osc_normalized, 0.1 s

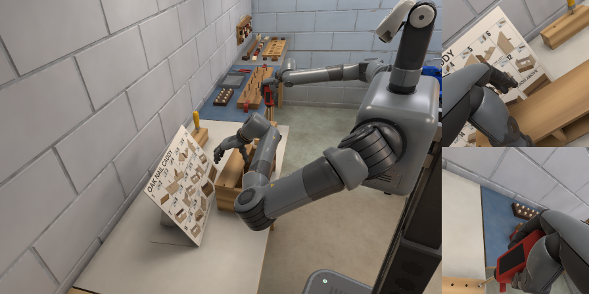R 649 -503 201, 10 -5 -99, 95 -30 11, 33, tips 0 19 121, 25 64 124, 6 72 125, -14 68 122. L 556 39 184, 3 -8 -100, -98 -20 -2, 96, tips 16 10 123, 29 -102 125, 6 -104 124, -18 -104 121. Base. Camera 53 839 892, 47 -68 -57, -85 -52 -8

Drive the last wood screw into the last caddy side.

[-0.001, 0.000, 0.031, 0.000, 0.000, 0.000, 0.64, 0.000, 0.000, 0.000, 0.000, 0.000, 0.000, 0.000, 0.000, 0.000, 0.000, 0.000, 0.000, 0.000, 0.000, 0.000, 0.000, 0.000, 0.000, -1.00, 0.000, 0.000, 0.000, 0.000, 0.000, 0.000, 0.000, 0.000, 0.000, 0.000, 0.000, 0.000, 0.000, 0.000, 0.000]
